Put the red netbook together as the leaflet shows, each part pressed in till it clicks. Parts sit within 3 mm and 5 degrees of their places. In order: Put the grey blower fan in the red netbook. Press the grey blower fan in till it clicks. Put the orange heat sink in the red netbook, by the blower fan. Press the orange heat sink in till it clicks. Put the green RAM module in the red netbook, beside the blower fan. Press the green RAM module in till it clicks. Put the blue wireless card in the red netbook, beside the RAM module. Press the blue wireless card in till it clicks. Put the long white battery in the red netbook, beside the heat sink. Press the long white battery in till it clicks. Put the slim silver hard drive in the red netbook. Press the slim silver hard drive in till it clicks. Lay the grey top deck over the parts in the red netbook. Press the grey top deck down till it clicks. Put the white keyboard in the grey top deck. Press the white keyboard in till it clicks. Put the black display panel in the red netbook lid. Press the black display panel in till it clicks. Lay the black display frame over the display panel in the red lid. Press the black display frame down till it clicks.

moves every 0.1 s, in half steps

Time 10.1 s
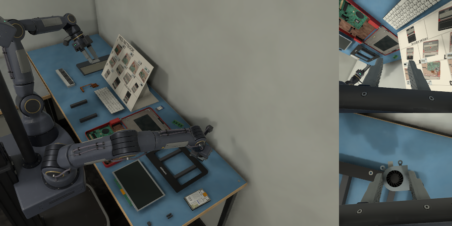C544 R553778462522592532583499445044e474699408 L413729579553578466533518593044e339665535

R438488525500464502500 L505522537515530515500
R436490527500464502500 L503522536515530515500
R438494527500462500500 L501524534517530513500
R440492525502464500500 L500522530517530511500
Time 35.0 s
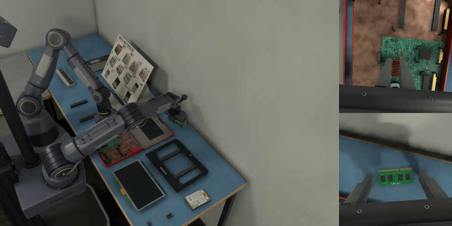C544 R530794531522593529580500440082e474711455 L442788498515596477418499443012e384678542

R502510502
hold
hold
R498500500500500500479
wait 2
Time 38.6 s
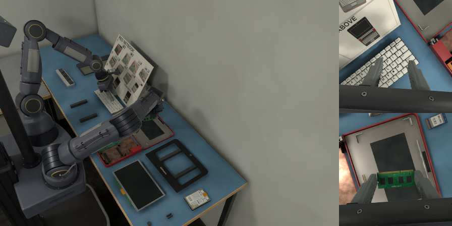C544 R487776521485593533591500542066e473696431 L438775556533594495485500401044e357672548

R443496484500462500500
R445498482500462500500e507508488
R445498482500464500500
R445498484500464500500
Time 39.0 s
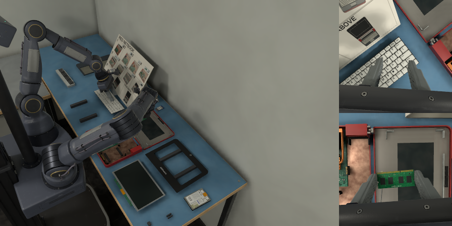C544 R475776517477593527576499565066e473697428 L438775556533594495485500401044e357672548

R443498482498462500500
R445498482500462502500
R445498482500462502500
R445500482500462500500
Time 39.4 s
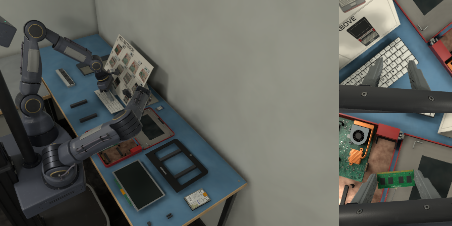C544 R463776513470593519553500585066e473697428 L438775556533594495485500401044e357672548

R445502482500464500500
R445502484500464500500
R445502482500464500500
R445502482500462500500
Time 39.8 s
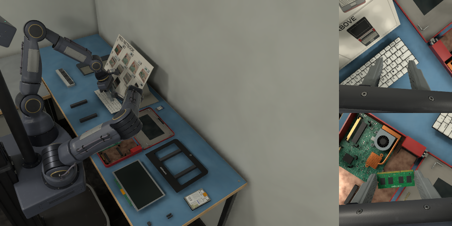C544 R452777510466593510528500596066e473697429 L438775556533594495485500401044e357672548

R445502480500462500500
R445504480498462500500
R445506482498462500500
R445508482500464500500
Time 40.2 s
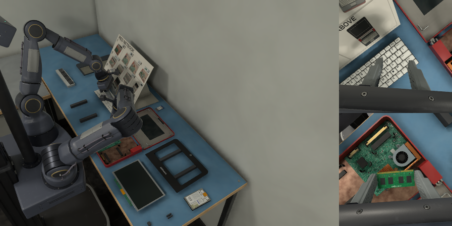C544 R440778506465594499498501600066e473698433 L438775556533594495485500401044e357672548

R445508482500464500500e505512518
R445508480500464502500
R445512480500462502500
R447514482500462500500
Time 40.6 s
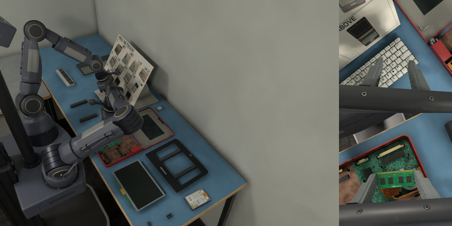C544 R428781502466593489470500595066e474700438 L438775556533594495485500401044e357672548

R449518482500462500500
R457522483500464500500
R465528485500468500500
R477530490500476500500
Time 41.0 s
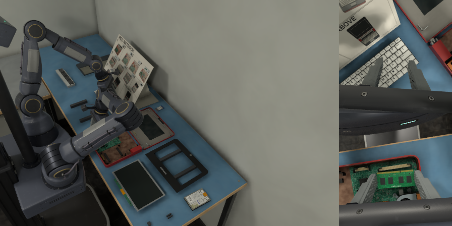C544 R419787499470593480447501585066e473703446 L438775556533594495485500401044e357672548

R488526495500486500500
R496516496
R498504498
hold
hold
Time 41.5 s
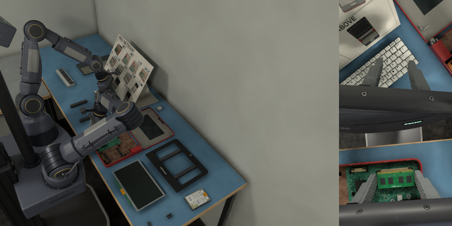C544 R419789498471593479443501582066e474705449 L438775556533594495485500401044e357672548

R500500496502500500500
R498504494
R498508496
R500512498500500498500
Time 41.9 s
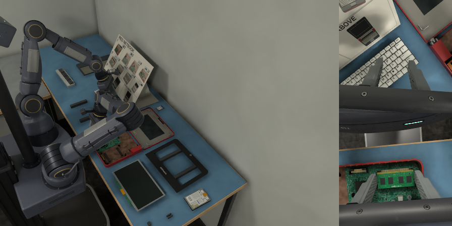C544 R418790498471593480443500582066e474705448 L438775556533594495485500401044e357672548

R500512498
R498508498
R498504500
R498502500500500500510
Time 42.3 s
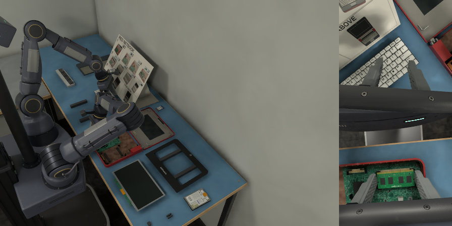C544 R419793498471594480443500582066e474706449 L438775556533594495485500401044e357672548

R498500498500500500507
hold
hold
hold
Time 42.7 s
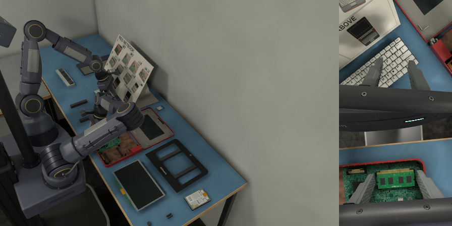C544 R418793498471594480443500582073e474706449 L438775556533594495485500401044e357672548

hold
R500496500
R500490500
R498486498502500500500
R498490498
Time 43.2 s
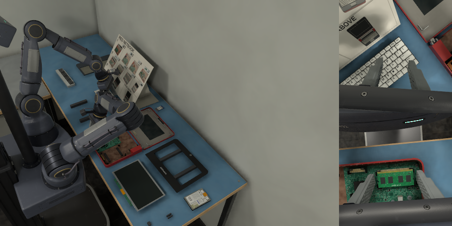C544 R418791498471594480443500582073e474705448 L438775556533594495485500401044e357672548

hold
hold
R500500498500500500460
R500500498500500500460
R498498498500500500460
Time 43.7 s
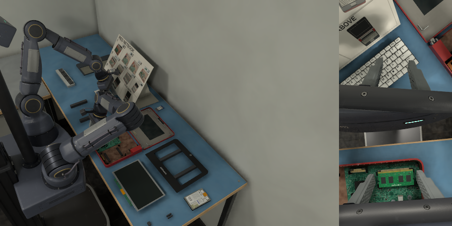C544 R419791498471594480443500582069e474705448 L438775556533594495485500401044e357672548

R498498498500500500460
R498500498500500500460
R500500498500500500471
hold
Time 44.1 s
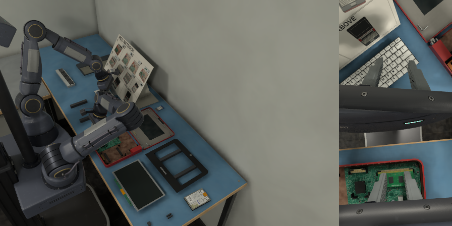C544 R418791498471594480443500582022e474705448 L438775556533594495485500401044e357672548

hold
R498500500
R498506500
R498512498
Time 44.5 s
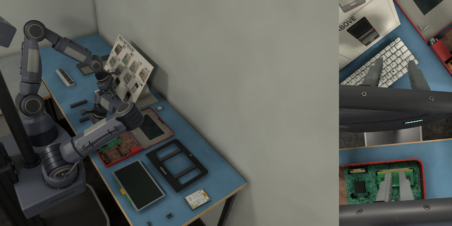C544 R418791498471594480443500582012e474706449 L438775556533594495485500401044e357672548

R498514498
R496518496
R496524496
R494528496
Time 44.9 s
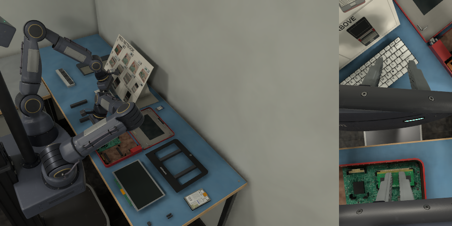C544 R418792498471594481443500582012e474706449 L438775556533594495485500401044e357672548

hold
R494504500
R496498500
hold
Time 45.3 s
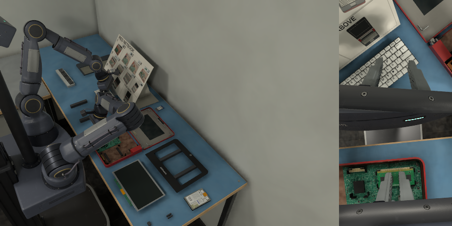C544 R419792498471594480443500582012e474706449 L438775556533594495485500401044e357672548

hold
hold
R498482496500502500500
R500464494500506500540
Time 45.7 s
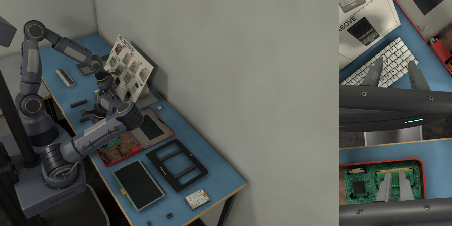C544 R418791498471594480444500583012e474705448 L438775556533594495485500401044e357672548

R511458489502516500540
R521464482502526500540 L500498496
R534470475504532498540 L507496483500496500500
R542474471504536496540 L519492465502490500500
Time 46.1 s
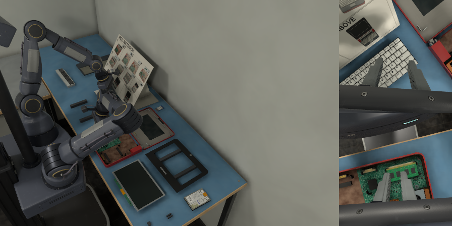C544 R423783495469594488459498591024e473698436 L439774555533594495486500401044e358671547

R547480467504536494540 L534494442504482498500
R549486466507536492540 L548496427504478498500
R549488466507536492532 L554498426504476498500
R547490467507534492500 L557500436504474498500
